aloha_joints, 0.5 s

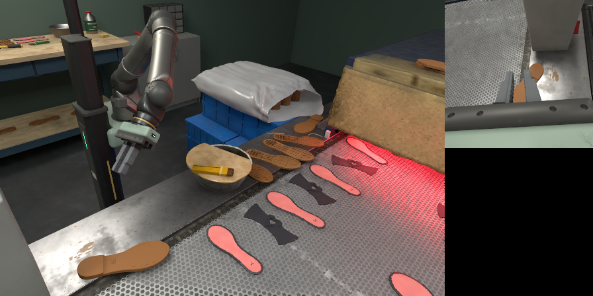R joints 74 42 -49 88 -20 30 -97, -276 -600 280, -73 -25 -63, -19 97 -17, 15. Torso joints 485. Base. Camera -506 -1217 733, 58 61 -53, 74 -68 3
[1.287, 0.727, -0.852, 1.543, -0.357, 0.527, -1.686, 0.14, 0.485, 0.000, 0.000, 0.000]

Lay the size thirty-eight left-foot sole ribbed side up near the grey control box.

[1.370, 0.944, -0.743, 1.263, -0.225, 0.813, -1.586, 0.64, 0.485, 0.000, 0.000, 0.000]
